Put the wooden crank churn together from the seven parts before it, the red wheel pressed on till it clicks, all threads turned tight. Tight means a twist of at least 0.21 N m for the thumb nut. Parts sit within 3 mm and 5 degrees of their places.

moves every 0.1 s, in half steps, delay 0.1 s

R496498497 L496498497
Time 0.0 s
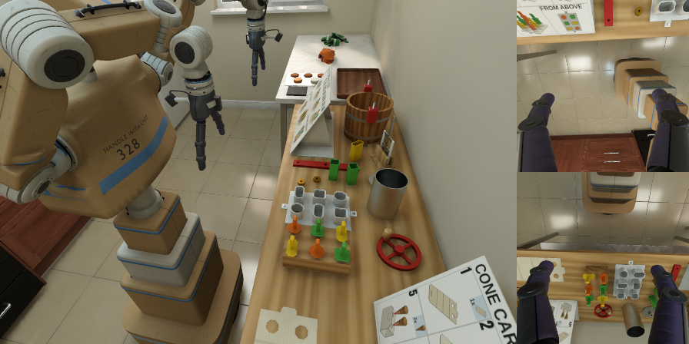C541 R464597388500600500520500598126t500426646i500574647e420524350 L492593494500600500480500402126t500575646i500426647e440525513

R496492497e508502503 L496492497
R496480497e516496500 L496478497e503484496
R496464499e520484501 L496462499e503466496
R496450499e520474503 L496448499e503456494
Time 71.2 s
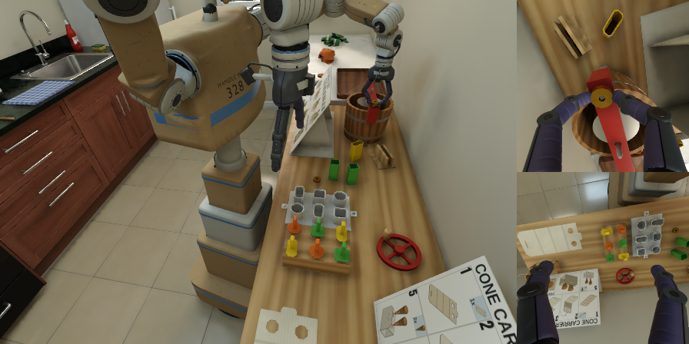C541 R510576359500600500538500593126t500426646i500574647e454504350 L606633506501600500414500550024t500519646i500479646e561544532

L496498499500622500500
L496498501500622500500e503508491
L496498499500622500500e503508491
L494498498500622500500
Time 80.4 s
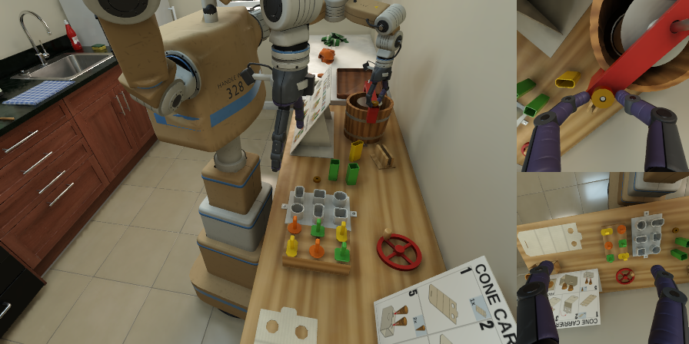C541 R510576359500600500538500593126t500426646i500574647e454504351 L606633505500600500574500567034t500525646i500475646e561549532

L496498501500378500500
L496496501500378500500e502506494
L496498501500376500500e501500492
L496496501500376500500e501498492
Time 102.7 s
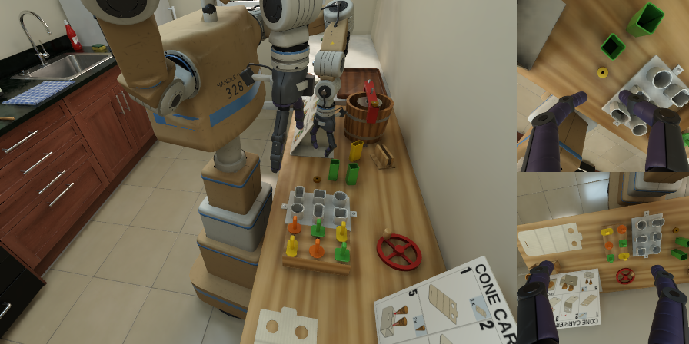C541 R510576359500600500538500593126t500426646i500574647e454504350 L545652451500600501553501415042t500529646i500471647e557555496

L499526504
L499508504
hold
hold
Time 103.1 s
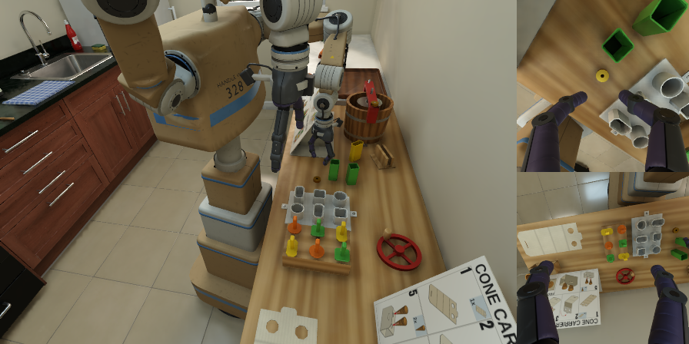C541 R510576359500600500538500593126t500426646i500574647e454504350 L545660451500600500556500417042t500529646i500471647e557561495

L499496502
hold
L501496503
hold
L501498504
hold
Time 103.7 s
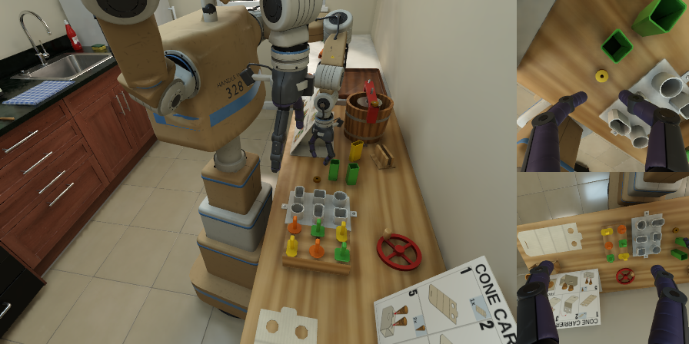C541 R510576359500600500538500593126t500426646i500574647e454504350 L545660451500600500556500417042t500529646i500471647e557561495

hold
hold
L496514501
L493530502
L493550502
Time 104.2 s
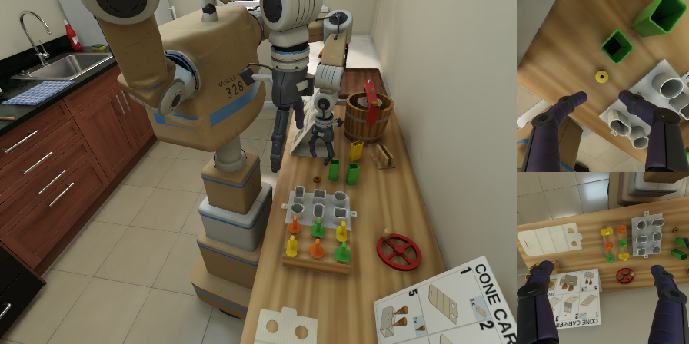C541 R510576359500600500538500593126t500426646i500574647e454504350 L545661451500600500556500417042t500529646i500471647e557562495

L495564503
L497568501
L497564501498502499500
L497554501
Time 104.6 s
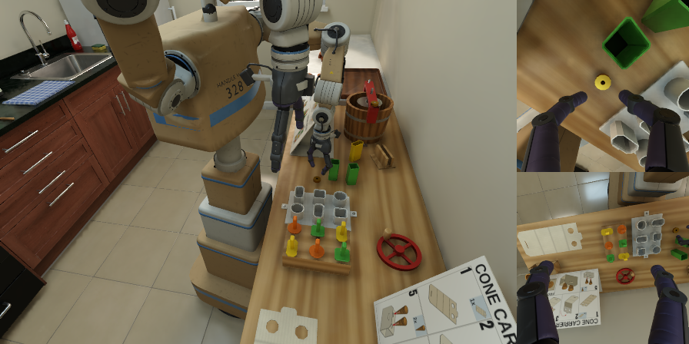C541 R510576359500600500538500593126t500426646i500574647e454504350 L544673451500600500556501417042t500529646i500471647e555571493

L499542504t500496500i500504499
L499532504t500496499i500507498
L499522504t500496500i500506500
L497512501t500494500i500505500
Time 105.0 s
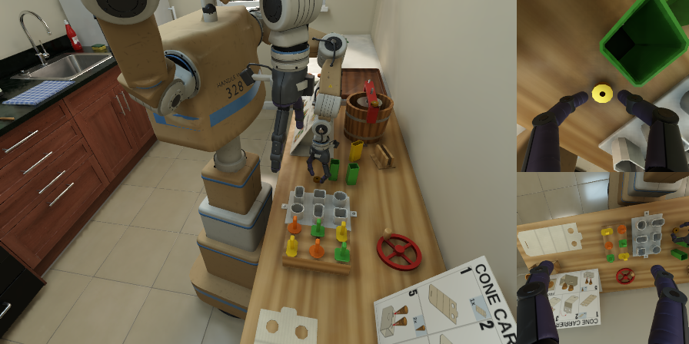C541 R510576359500600500538500593126t500426646i500574647e454504350 L544683451500600500555500416036t500527646i500474646e553578492

Lt500495499i500506499
L499498502t500497500i500504500
Lt500496500i500500501
Lt500495499i500506498
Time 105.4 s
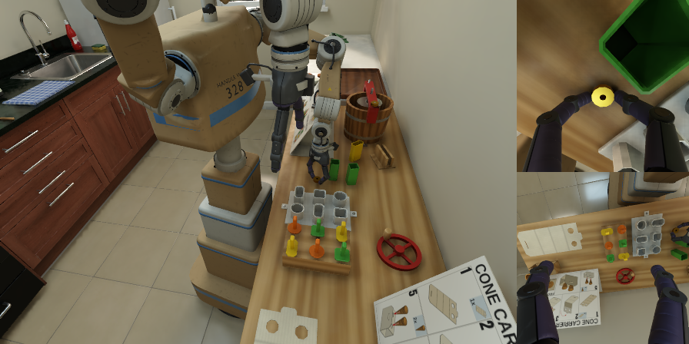C541 R510576359500600500538500593126t500426646i500574647e454504350 L544685451500600500555500416027t500522645i500479646e553579491

Lt500490497i500515495
Lt500486494i500523490
Li500522491
L497494501t500485495i500523491
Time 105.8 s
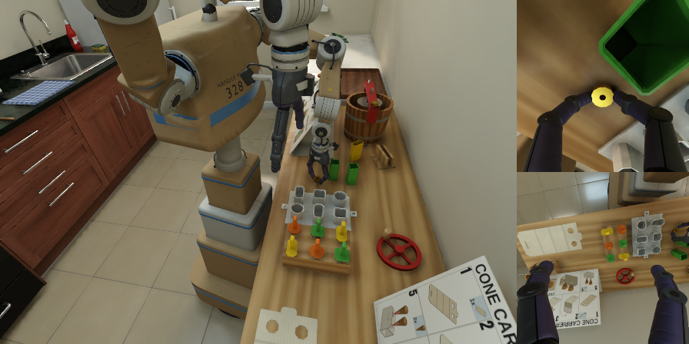C541 R510576359500600500538500593126t500426646i500574647e454504350 L544685451500600500555500416024t500520645i500480646e553579491

L497474501t500486495
L499448502
L501418503
L499396504
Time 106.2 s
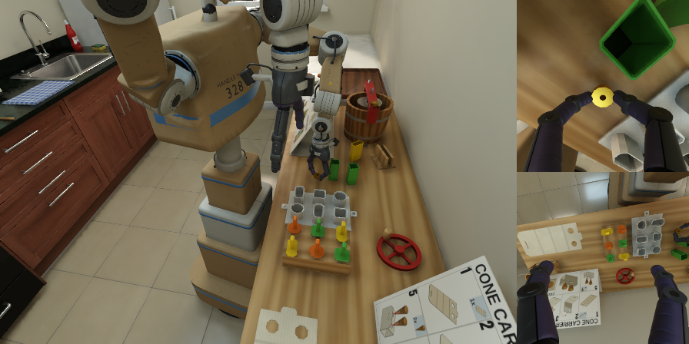C541 R510576359500600500538500593126t500426646i500574647e454504350 L544678451500600500555500416023t500520646i500480646e554576492

L499376504
L499370504500496500500
L499376504502480501500e503416511
L501386504502462501500e498412512
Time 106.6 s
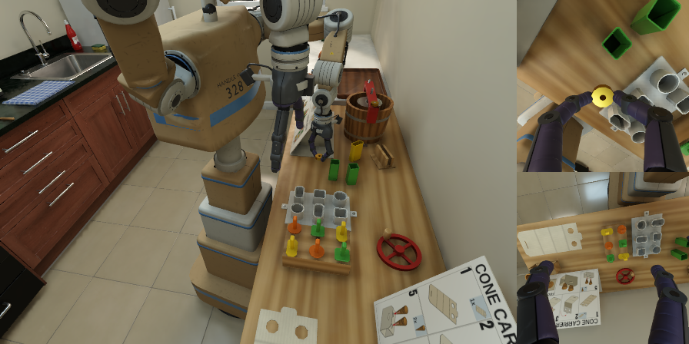C541 R510576359500600500538500593126t500426646i500574647e454504350 L544654451501600499557499418023t500520646i500480646e558560496

L502396507501440503500e493414515
L504406512501426503500e491422520
L508410520502418501500e491432527
L512414527500414500500e488430536
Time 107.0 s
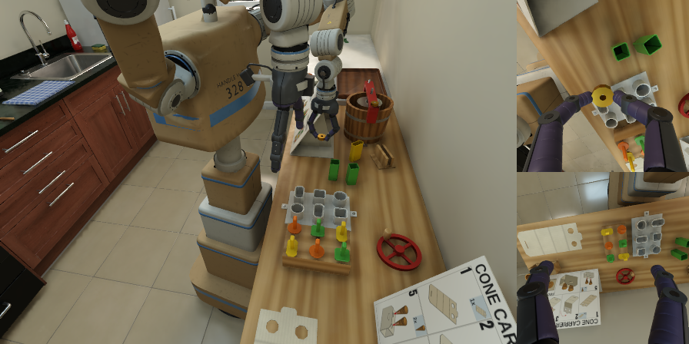C541 R510576359500600500538500593126t500426646i500574647e454504350 L545633453500600499586500450023t500520646i500480646e557543500

L519422538499416502500e491440547
L524428548499416502500e491446558
L531438559501416503500e492456563
L536452564502418501500e493468565
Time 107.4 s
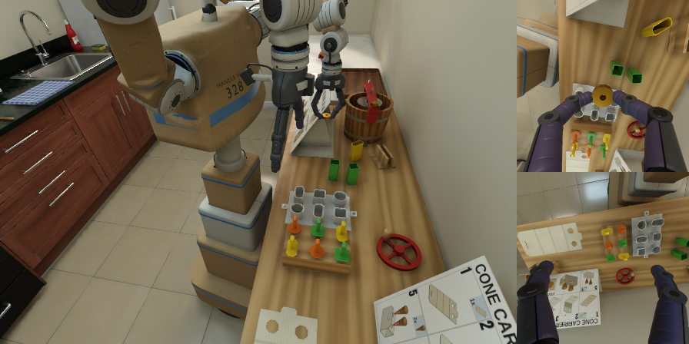C541 R510576359500600500538500593126t500426646i500574647e454504350 L550618460500600499600500508023t500520646i500481646e555530510

L538464569502418501500e490470568
L541474574500416500500e491482571
L540484576500416500500e498498571
L541490579500416500500e495502568
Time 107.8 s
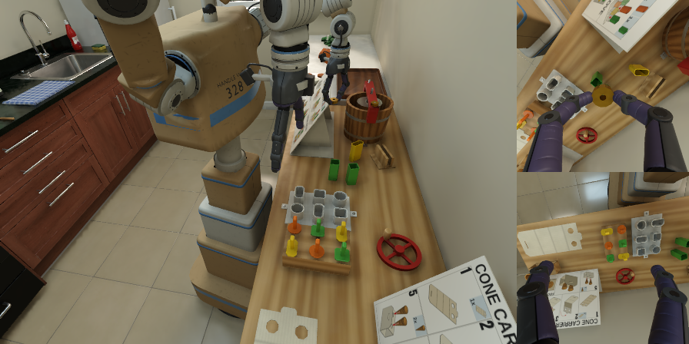C541 R510576359500600500538500593126t500426646i500574647e454504350 L558611475500600499578500562023t500520646i500481646e553524525

L543496580502416501500e491498560
L543502580502416501500e491506558
L542504577500416500500e495516555
L541508574500418500500
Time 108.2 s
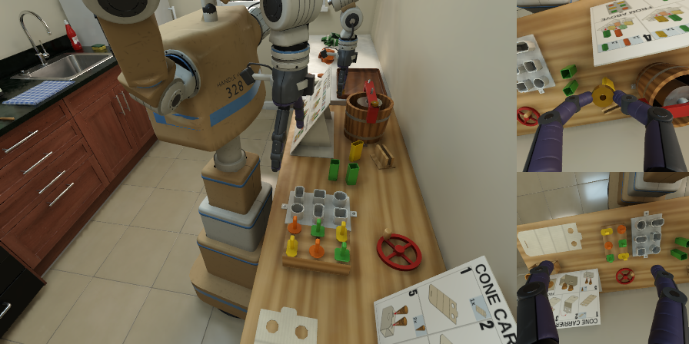C541 R510576359500600500538500593126t500426646i500574647e454504350 L567611491500600499529501596023t500520646i500481646e552524539

L543510575500418500500
L542514577502416501500
L540514576502416501500
L539514574503420499500
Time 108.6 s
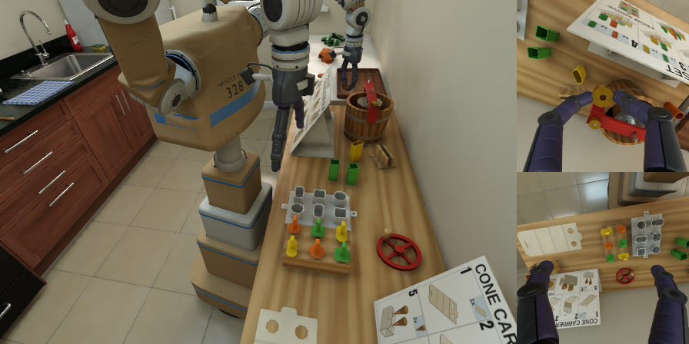C541 R510576359500600500538500593126t500426646i500574647e454504350 L577614506499600499470501595023t500520646i500481646e550530551

L541516574503418499500e494520530
L541516573501418498500e494518523
L541516573501418498500e495520522
L539516574502420501500e499522516
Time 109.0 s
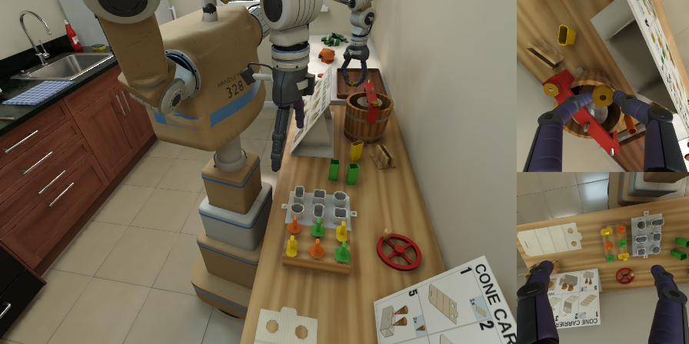C541 R510576359500600500538500593126t500426646i500574647e454504350 L586618522500600499421500562023t500520646i500481646e549535558

L539518574502418501500e503522511
L538518569501420498500e504520506
L536516564501426498500
L532512557501436498500
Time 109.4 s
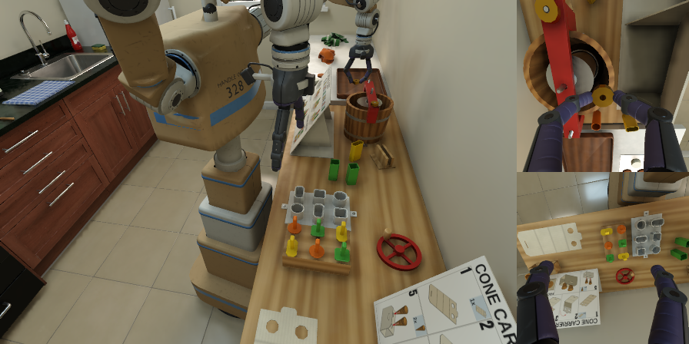C541 R510576359500600500538500593126t500426646i500574647e455504350 L594623537499600499400499509023t500520646i500481646e549539562

L523508545503448499500
L515504530503462499500
L506500515501480498500
L501498504
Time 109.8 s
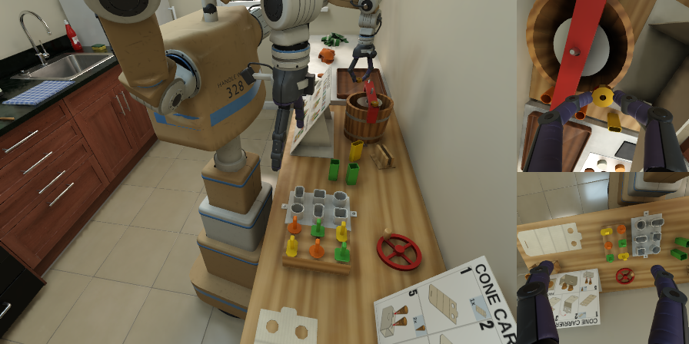C541 R510576359500600500538500593126t500426646i500574647e454504350 L599625546500600499403499475023t500520646i500481646e550542562

hold
hold
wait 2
L495496496
hold
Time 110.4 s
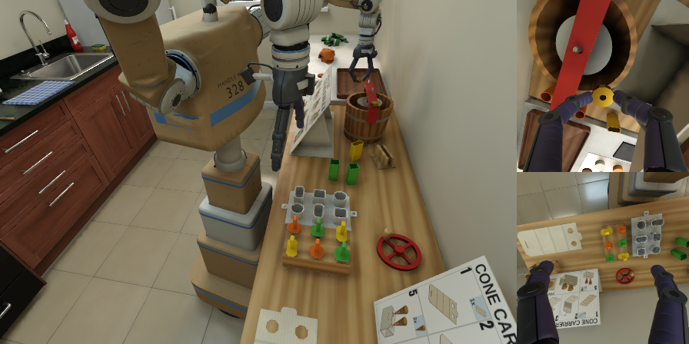C541 R510576359500600500538500593126t500426646i500574647e454504350 L600625546500600499403500474023t500520646i500481646e549543562

L495496496
hold
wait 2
B499502499
B495508494
